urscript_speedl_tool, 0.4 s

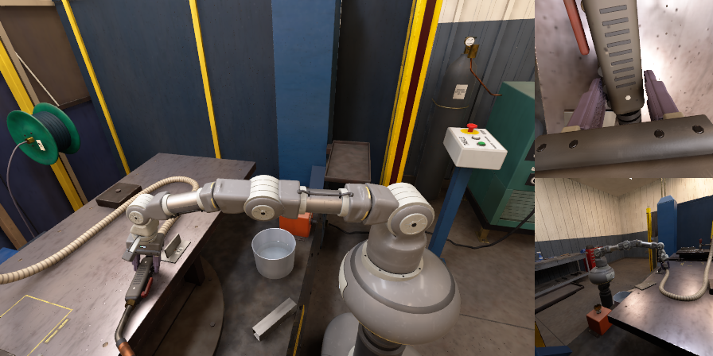R -417 662 597, -23 97 -2, -97 -23 -7, 50. Camera 983, -3 52 86, 100 6 0

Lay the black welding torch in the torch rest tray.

speedl(in_tool([0.005, 0.002, -0.116, 0.03, 0.10, -0.06]), a=5)
rq_move(160)
